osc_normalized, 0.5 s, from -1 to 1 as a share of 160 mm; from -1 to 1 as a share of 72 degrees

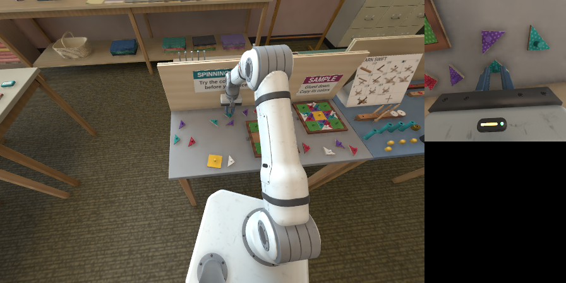R 643 235 33, 0 0 -100, -30 95 0, 22. Base. Camera -9 168 736, 52 14 -84, 25 -97 0

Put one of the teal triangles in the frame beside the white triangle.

[-0.001, 0.000, -0.055, 0.000, 0.000, 0.000, 0.60, 0.000, 0.000, 0.000]
